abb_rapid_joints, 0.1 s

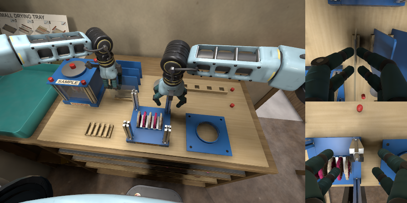R joints 96 19 -100 99 -93 81 -10, 458 -13 1016, 13 -1 -99, 0 -100 1, 72, tips 19 -45 131, 19 44 132, -19 37 132, -19 -37 132. L joints 100 46 -110 91 -86 74 45, 532 232 989, 6 0 -100, 100 1 6, 1, tips 19 7 132, 19 -11 131, -19 -11 131, -19 11 131. Torso joints 766. Base. Head 7 54. Camera 127 10 1456, 58 7 -81, 13 -99 0
T_ROB_R: MoveAbsJ [96.2,19.5,-99.8,98.8,-93.3,80.6,-10.4], vmax, fine, tool0;
T_ROB_R: g_MoveTo 72.4;
T_ROB_R: Set_thumb [18.6,-45.0,131.4];
T_ROB_R: Set_index [18.6,43.6,131.8];
T_ROB_R: Set_middle [-18.6,37.1,131.6];
T_ROB_R: Set_ring [-18.6,-37.4,131.5];
T_ROB_L: MoveAbsJ [99.6,45.8,-110.4,91.1,-86.2,73.7,44.7], vmax, fine, tool0;
T_ROB_L: g_MoveTo 1.3;
T_ROB_L: Set_thumb [18.6,7.0,131.5];
T_ROB_L: Set_index [18.6,-10.5,131.3];
T_ROB_L: Set_middle [-18.6,-10.8,131.0];
T_ROB_L: Set_ring [-18.6,10.6,131.1];
Set_torso [765.7];
Set_base [0.0,0.0,0.0];
Set_head [7.2,54.0];

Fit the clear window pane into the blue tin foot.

T_ROB_R: MoveAbsJ [98.2,19.9,-98.0,99.1,-91.1,82.9,-10.0], vmax, fine, tool0;
T_ROB_R: g_MoveTo 111.7;
T_ROB_R: Set_thumb [18.6,-64.0,131.4];
T_ROB_R: Set_index [18.6,64.7,131.3];
T_ROB_R: Set_middle [-18.6,64.1,131.6];
T_ROB_R: Set_ring [-18.6,-63.4,131.0];
T_ROB_L: MoveAbsJ [99.5,45.8,-110.4,91.1,-86.2,73.6,44.8], vmax, fine, tool0;
T_ROB_L: g_MoveTo 0.0;
T_ROB_L: Set_thumb [18.6,6.0,131.5];
T_ROB_L: Set_index [18.6,-9.5,131.3];
T_ROB_L: Set_middle [-18.6,-5.8,131.0];
T_ROB_L: Set_ring [-18.6,5.6,131.1];
Set_base [0.0,-0.1,0.0];
